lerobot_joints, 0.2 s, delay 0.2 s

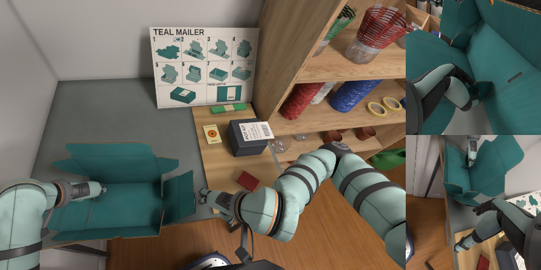R joints 52 39 -61 143 80 -127 114, 303 -59 127, -8 -7 -99, 90 43 -10, 81, tips 13 -7 104, 18 86 105, 3 87 105. L joints 29 30 -8 88 93 -98 -55, 516 221 38, 38 3 -92, 8 99 7, 0, tips 15 -29 91, 17 -41 90, 5 -38 53. Torso joints 296. Base. Camera 230 78 654, 47 -32 -82, -43 -90 11
{"right_j1.pos": 52.4, "right_j2.pos": 39.1, "right_j3.pos": -61.0, "right_j4.pos": 143.1, "right_j5.pos": 80.3, "right_j6.pos": -127.1, "right_j7.pos": 114.3, "right_grip.pos": 100, "right_thumb_x.pos": 12.7, "right_thumb_y.pos": -7.4, "right_thumb_z.pos": 104.2, "right_index_x.pos": 17.8, "right_index_y.pos": 86.0, "right_index_z.pos": 105.2, "right_middle_x.pos": 3.1, "right_middle_y.pos": 86.5, "right_middle_z.pos": 105.5, "left_j1.pos": 29.1, "left_j2.pos": 29.7, "left_j3.pos": -8.4, "left_j4.pos": 88.5, "left_j5.pos": 93.0, "left_j6.pos": -98.1, "left_j7.pos": -54.8, "left_grip.pos": 0, "left_thumb_x.pos": 14.9, "left_thumb_y.pos": -29.0, "left_thumb_z.pos": 90.6, "left_index_x.pos": 16.6, "left_index_y.pos": -40.5, "left_index_z.pos": 89.9, "left_middle_x.pos": 5.2, "left_middle_y.pos": -37.6, "left_middle_z.pos": 52.9, "t1.pos": 295.5, "forward.pos": 0.0, "left.pos": 0.0, "turn_left.pos": 0.0}

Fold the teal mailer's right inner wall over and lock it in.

{"right_j1.pos": 52.6, "right_j2.pos": 39.0, "right_j3.pos": -61.0, "right_j4.pos": 142.8, "right_j5.pos": 80.5, "right_j6.pos": -127.2, "right_j7.pos": 114.3, "right_grip.pos": 100, "right_thumb_x.pos": 12.7, "right_thumb_y.pos": -7.7, "right_thumb_z.pos": 104.7, "right_index_x.pos": 18.0, "right_index_y.pos": 85.6, "right_index_z.pos": 105.8, "right_middle_x.pos": 3.1, "right_middle_y.pos": 86.5, "right_middle_z.pos": 105.5, "left_j1.pos": 29.7, "left_j2.pos": 29.4, "left_j3.pos": -8.5, "left_j4.pos": 87.3, "left_j5.pos": 92.7, "left_j6.pos": -98.0, "left_j7.pos": -55.3, "left_grip.pos": 0, "left_thumb_x.pos": 17.0, "left_thumb_y.pos": -47.5, "left_thumb_z.pos": 78.6, "left_index_x.pos": 19.6, "left_index_y.pos": -26.5, "left_index_z.pos": 78.3, "left_middle_x.pos": 5.2, "left_middle_y.pos": -37.6, "left_middle_z.pos": 52.9, "t1.pos": 295.3, "forward.pos": 0.0, "left.pos": -0.1, "turn_left.pos": 0.0}
